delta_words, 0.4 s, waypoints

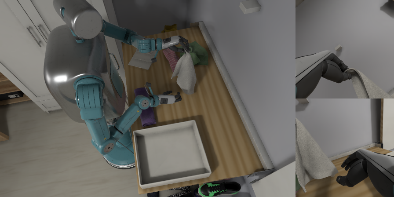R 52 976 654, 40 56 73, 89 -7 -44, 30, tips 15 25 124, 21 69 125, 4 70 125. L 125 773 795, 77 64 1, -64 76 -7, 0, tips 16 -37 125, 23 -51 126, 5 -48 125. Base. Camera 1915, -9 84 54, 99 11 0

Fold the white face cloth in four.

R left 2 up 9 away 7 tipaway 1 cw 10 close 1t500499500i500500500m500499500 L right 26 near 29 ccw 3t501472488i496518492m500507496 B500500500
